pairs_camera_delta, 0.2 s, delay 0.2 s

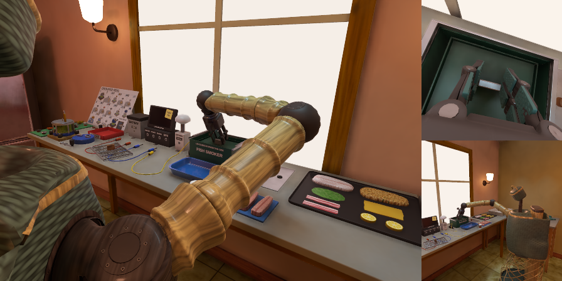R 45 -14 1232, 27 68 68, 82 20 -53, 41. Camera 1335, 3 -95 -31

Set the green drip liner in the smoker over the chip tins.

position x=-1 y=+44 z=+13 rotation rx=+0.1 ry=+0.0 rz=+0.0 grip=-5
